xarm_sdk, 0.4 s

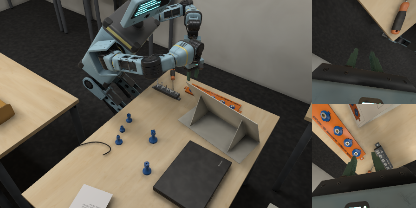R 531 -75 900, 1 0 -100, -59 -81 0, 44. L 433 228 863, 0 0 -100, -96 -27 0, 34. Base. Camera 815 -1345 1898, -27 67 -69, 93 38 0
right.set_servo_cartesian([531.1, -75.3, 899.9, -180.0, -0.4, -35.9])
right.set_gripper_position(342)
left.set_servo_cartesian([432.6, 227.8, 863.4, 179.7, 0.0, -74.3])
left.set_gripper_position(264)
base.move(0.0, 0.0, 0.0)

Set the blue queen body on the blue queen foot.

right.set_servo_cartesian([497.0, -156.1, 946.9, -180.5, -0.1, -29.4])
left.set_servo_cartesian([432.6, 227.6, 863.5, 179.8, 0.0, -74.3])
